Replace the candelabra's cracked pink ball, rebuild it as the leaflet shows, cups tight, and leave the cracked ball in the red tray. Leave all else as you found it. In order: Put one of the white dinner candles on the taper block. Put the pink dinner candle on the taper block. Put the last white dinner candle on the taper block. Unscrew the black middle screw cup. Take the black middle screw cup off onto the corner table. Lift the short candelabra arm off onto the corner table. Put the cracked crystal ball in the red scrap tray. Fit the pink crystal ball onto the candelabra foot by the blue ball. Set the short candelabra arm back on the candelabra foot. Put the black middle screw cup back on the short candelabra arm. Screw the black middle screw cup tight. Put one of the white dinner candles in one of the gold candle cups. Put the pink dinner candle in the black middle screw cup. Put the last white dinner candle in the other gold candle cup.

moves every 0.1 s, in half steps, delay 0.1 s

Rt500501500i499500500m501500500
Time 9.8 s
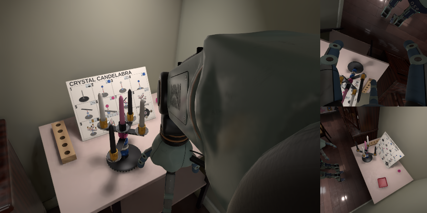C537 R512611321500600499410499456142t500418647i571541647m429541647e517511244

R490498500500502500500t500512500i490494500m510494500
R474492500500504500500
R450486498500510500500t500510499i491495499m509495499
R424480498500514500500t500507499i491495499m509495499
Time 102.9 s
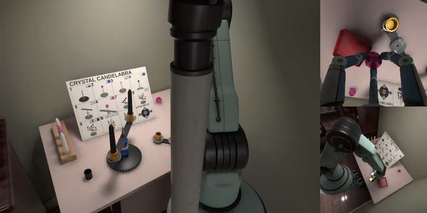C537 R545671451499600500405499470036t500473646i523513646m478513646e539533405

R553542570501516498500
R540530553503512499500
R526520536503508499500
R512510516
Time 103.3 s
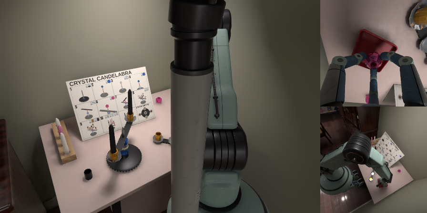C537 R555679464500600500402500480036t500473646i523513646m478513646e545543416

hold
R500500500
hold
hold
R495504496
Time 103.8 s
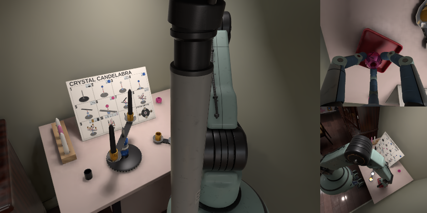C537 R556680465500600500402500481036t500473646i523513646m478513646e546545417

R490508493499500497500
R491514495497500497500
R496518499
R500520500
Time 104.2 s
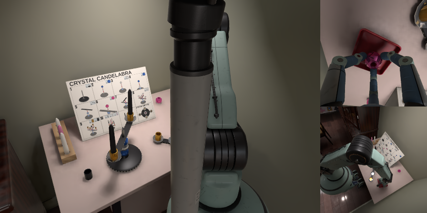C537 R555682464502600499402501481036t500473646i523513646m478513646e545546418

R500518500
R500518500
R500518500
R500510500
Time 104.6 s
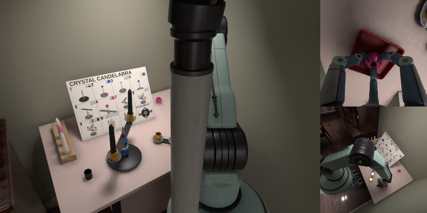C537 R555686464502600499402501481036t500473646i523513646m478513646e545549420

hold
R500504500
hold
Rt500507498i491495496m509495496
Rt500502499i497498499m503498499
Rt500499500i501501500m499501500
Rt500497500i502502500m497502500
Rt500497500i503502500m497502500
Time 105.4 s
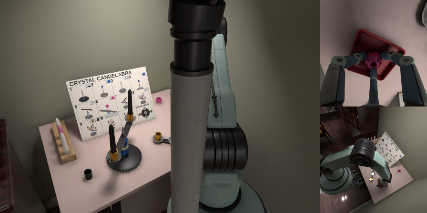C537 R555687464502600499402501481039t500472646i525514646m477513646e545550421

hold
Rm498501500
Rt500498501i502501501m498501501
Rm498501501
Rm498501501
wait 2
R500484500t500497500i503502500m497502500
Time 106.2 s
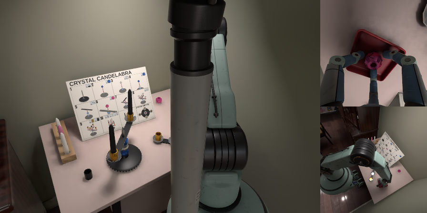C537 R555687464502600499402501481049t500467647i528516647m472516647e545550421

R500466500
R500450500502502501500
R494442504502508501500
R479436527502516501500
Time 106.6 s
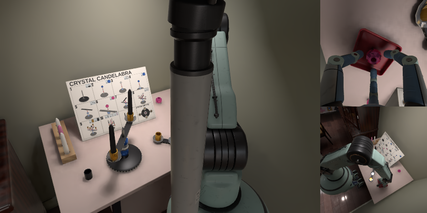C537 R555681464501600499402501481054t500465647i531518647m470518647e545545417

R461440548504522501500
R447464567503524503500
R439490579503524503500
R435510584506522502500
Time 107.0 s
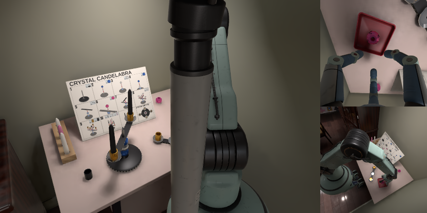C537 R547669474501600502400501496055t500464647i531518647m469518647e542542414

R435518584506518502500
R436520582503518503500
R435522584505520504500
R435522584505518504500
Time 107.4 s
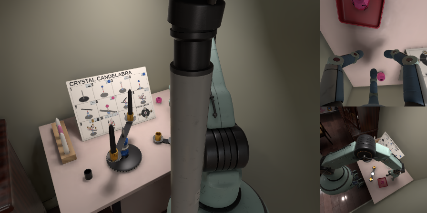C537 R533672492500600504401500512055t500464647i531518647m469518647e536554422

R436522582505518504500
R439520579505518504500
R443518572505516504500
R456516557504512501500
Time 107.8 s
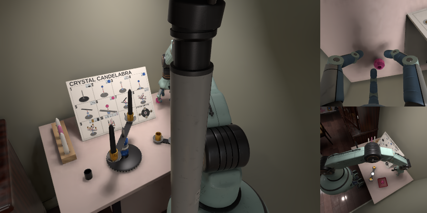C537 R519676510499600507403497526055t500464647i531518647m469518647e530572430

R471510537504508501500
R486504518
hold
hold
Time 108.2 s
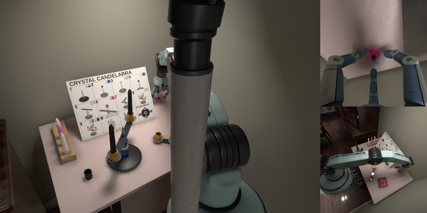C537 R512679519499600508405496532055t500464647i531518647m469518647e528585434

hold
R501510504
R500520506
R499530504
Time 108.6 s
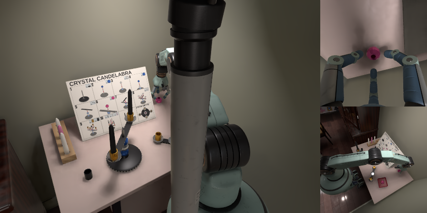C537 R512679519498600509405496532055t500464647i531518647m469518647e528586434

R499536502
R500532500
R500522500
R499510502
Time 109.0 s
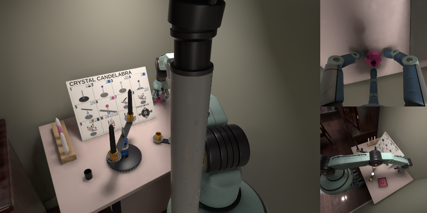C537 R512686520498600509405496532055t500464647i531518647m469518647e528592435

R500504500
hold
hold
Rt500507500i494497500m505497500
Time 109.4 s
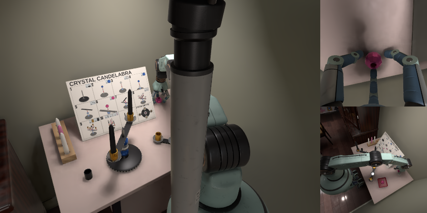C537 R512688520498600509405496532055t500464647i531518647m469518647e528593435

Rt500502499i498499499m502499499
Rt500506498i493496498m507496498
Rt500505500i496497500m504498500
Rt500503501i497498501
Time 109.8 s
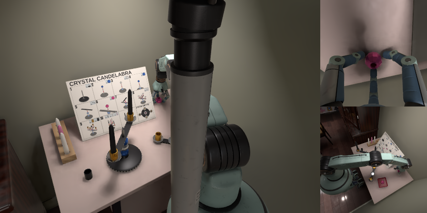C537 R512688520498600509405496532047t500469646i527516646m473516646e528593435

Rt500503501i497499501m502499501
Rt500503500i496498500m503498500
Rt500504498i495497498m504497498
Rt500507497i491494496m509495496
Rt500511496i487492494m514492494
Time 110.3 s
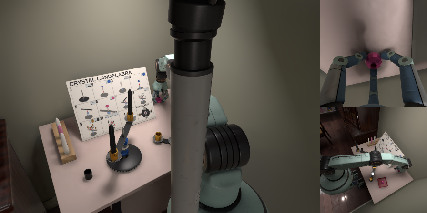C537 R512688520498600509405496532038t500473647i523514647m476514646e528593435

Rm513493495
Rm512493495
hold
hold
R500484500
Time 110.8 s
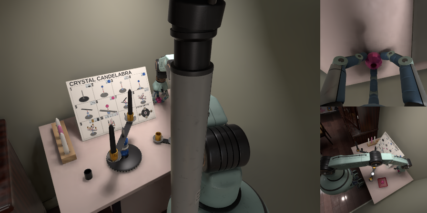C537 R512688520498600509405496532036t500475646i523513646m478513646e528593435

R501466496
R505442485
R510426468
R517424447
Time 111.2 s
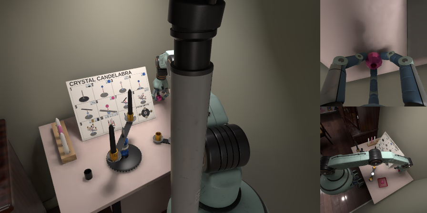C537 R513681518498600509405495532036t500475646i523513646m478513646e528585434

R524436426
R526452414
R528462406
R531468403i487494494m511492495
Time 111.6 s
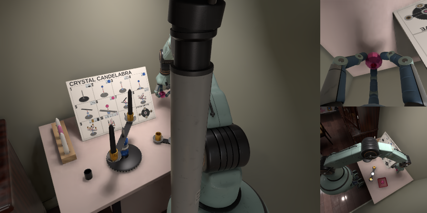C537 R517667504498600510405495532036t500475646i523513646m478513646e529559424

R531470403
R531472403
R531472403
R529474404
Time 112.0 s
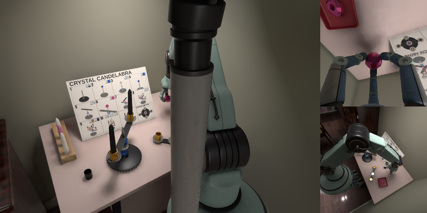C537 R524660482498599510405495532035t500474646i522513646m477513646e532540411

R526474405
R520472406
R508468402
R490466402
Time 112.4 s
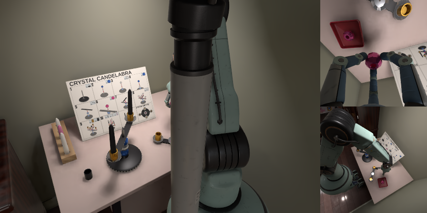C537 R530654462498599510405495532035t500474646i522513646m477513646e534527397

R471468409
R451468417
R434468424497502501500
R422470435
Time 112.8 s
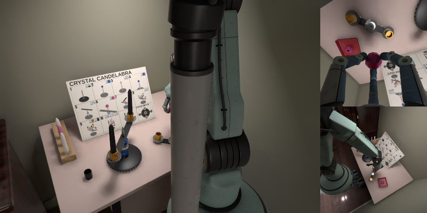C537 R524647441498600510405495532035t500474646i522513646m477513646e533518380

R418472442i488493495m512494495
R413472443
R413472443
R412472440
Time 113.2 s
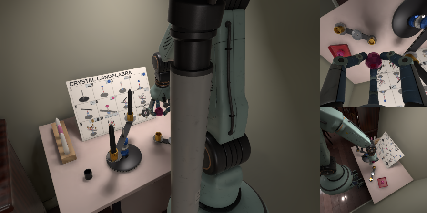C537 R507640427499600510406496533035t500474646i522513646m477513646e532514368

R413472443
R411474442
R413476443
R417488446
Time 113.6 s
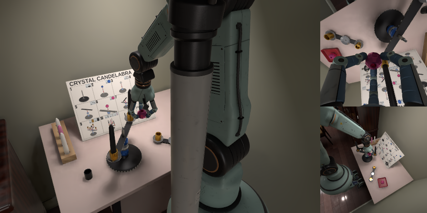C537 R489635414499600510406496533035t500474646i522513646m477513646e532513361

R424500450
R444514465
R468524481
R487518494
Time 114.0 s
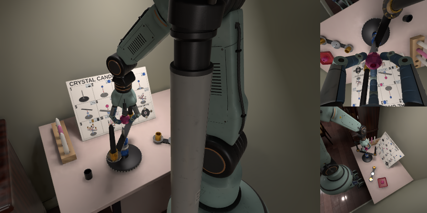C537 R474634404499600509406496533035t500474646i522513646m477513646e528513361

hold
R500500500499500502500
hold
hold
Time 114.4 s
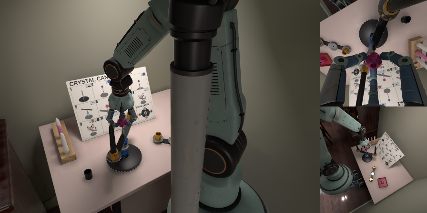C537 R473637403498600509406495533035t500474646i522513646m477513646e526514362

R500506500498500499500
R502512501496500499500
R501522503
R499528502
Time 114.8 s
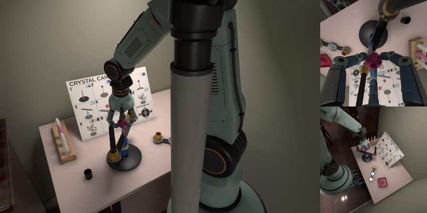C537 R473638403499600508406496533035t500474646i522513646m477513646e525515363

R500534500
R500540500
R500540500
R500540500
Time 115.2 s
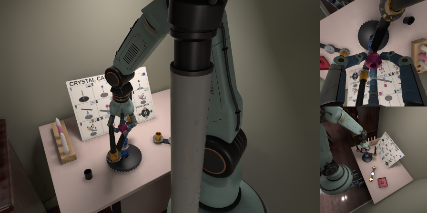C537 R473645403499600507406496533035t500474646i522513646m477513646e520517367

R500532500
R500524500
R500514500
hold
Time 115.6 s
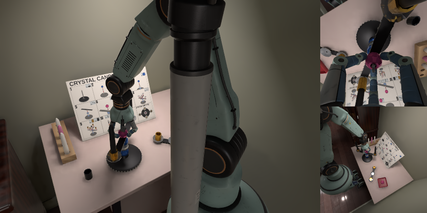C537 R473652403499600507406496533036t500474646i522513646m477513646e516519370

hold
hold
Rt500508497i491496497m509495497
Rt500503499i497498499m503498499
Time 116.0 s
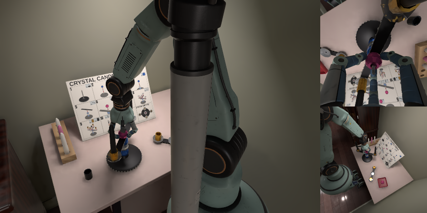C537 R473653403499600507406496533036t500474646i523513646m478513646e515519370

Rt500499500i501500500m499500500
Rt500497500i502501500m497501500
Rt500495500i504502500m496502500
hold
Rt500497500
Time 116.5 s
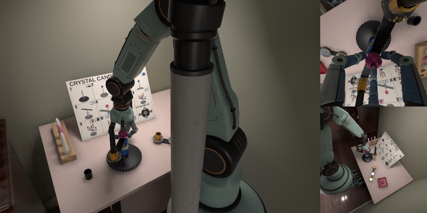C537 R473653403499600507406496533042t500471646i525514646m475515646e515520370

Rt500498500i501501500
Ri501501500m499501500
hold
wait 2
R500484500
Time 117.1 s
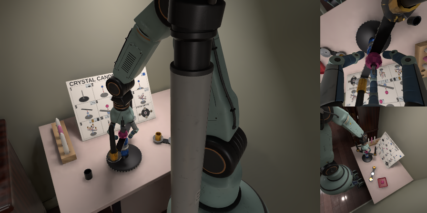C537 R473653403499600507406496533049t500467646i528516646m472516646e515520370

R500466500500498500500
R503454499500494500500
R504448499500488500500
R510450501499478497500
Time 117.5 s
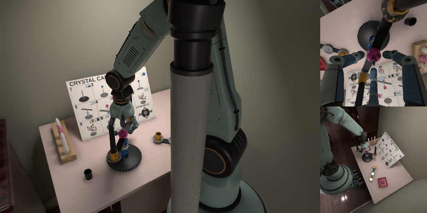C537 R473645403498600507405496530049t500467646i528516646m472516646e519517367

R520456504497468497500
R532474504497464497500
R542496505499464497500
R553520506499464496500
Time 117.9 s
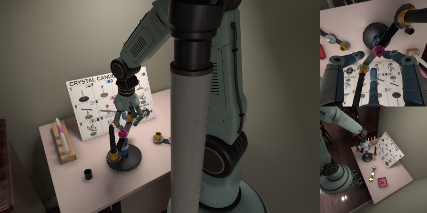C537 R479638404498600505400498507049t500467646i528516646m472516646e527514363

R562536509499462496500
R565548515499462497500
R565554519499464497500
R561558526499464497500
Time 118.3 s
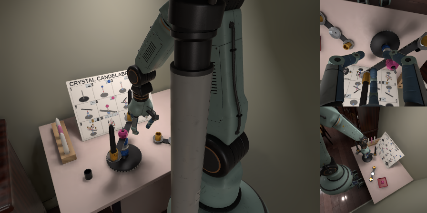C537 R492646406498600504402499479049t500467646i528516646m472516646e528514364

R554560534499462497500
R547558544499462497500
R542558551499460497500
R534558557499462497500
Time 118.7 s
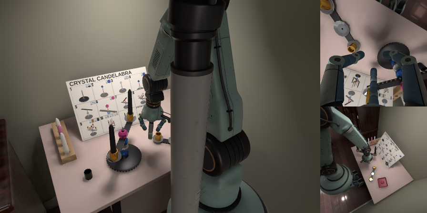C537 R503659415499600501412499452049t500467646i528516646m472516646e524519376

R530556562501464498500
R527556566501464498500
R524552562501466498500
R518540548501474498500
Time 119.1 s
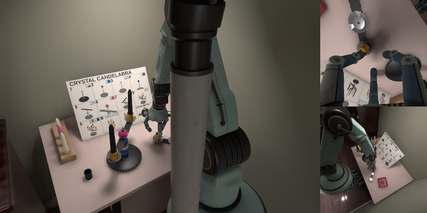C537 R509671428499600500429499430049t500467646i528516646m472516646e521528393

R512524529500482500500
R506512514
hold
hold
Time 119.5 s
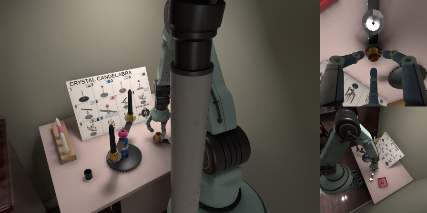C537 R511676434499600499437499422049t500467646i528516646m472516646e521534401

hold
R500516500501500498500
R500534500
R497540501
R497532501
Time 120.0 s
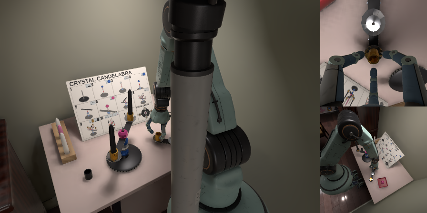C537 R512680434500600500437500422049t500467646i528516646m472516646e520536403

R500518500
hold
R500500500
hold
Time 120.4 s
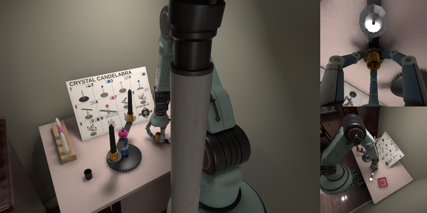C537 R511684434500600500437500423049t500467646i528516646m472516646e519540406

Rt500505500i495498500m504498500
Rt500511500i490495500m509495500
Rt500511500i490494500m509494500
Rt500502500i497498500m503498500
Rt500508497i490494496m509494496
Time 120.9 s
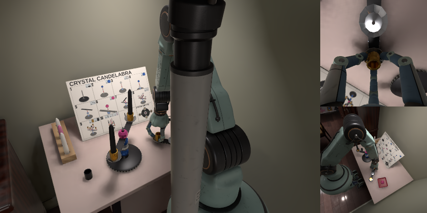C537 R511684434500600500437500423032t500477646i521512647m479513646e519540406

Rt500517492i479488488m519489489
Rt500515493i482490490m517490491
R500500500t500516493i481488489m518490490
Rt500518491i477486486m521488487
Rt500520490i475485484m523486486
Ri475485483m524486485
Rt500521489i474484482m525486484
R500500500501500498500t500522488
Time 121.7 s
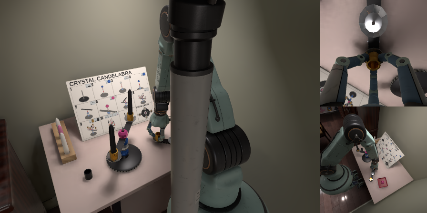C537 R511684434500600500437500423025t500479645i517511645m483510645e519540406

R498500499498500493500i473483481m526485483
R496498499498500487500t500523487i473483480m526484482
R498498499497500482500i472482480m526484482
R497500501499500485500t500524487i471482479m526484482
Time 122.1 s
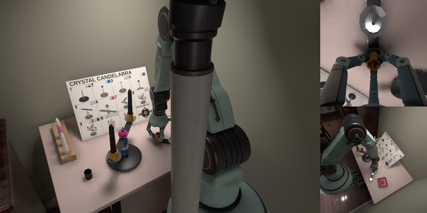C537 R511684434505600499437503422024t500479645i517511645m483510644e517540406

R499496502499500489500
R500482500t500522488i474483481m523486486
R500464500t500520490i476484484m520488489
R498438499
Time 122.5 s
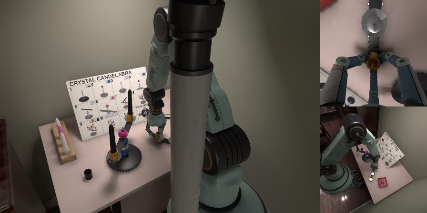C537 R511683434513599498437507422024t500479646i517511645m484510643e515540405

R497412497t500522488i475483482m521487487
R493400489t500525486i471481478m524485484
R485400481499500497500t500528483i468480474m527483481
R474404469t500529482i467479473m528483480
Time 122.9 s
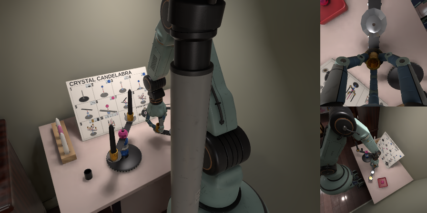C537 R510666433513599498437507422024t500479646i518510646m484509643e519529393

R464412457
R453424445
R445438436
R437444436
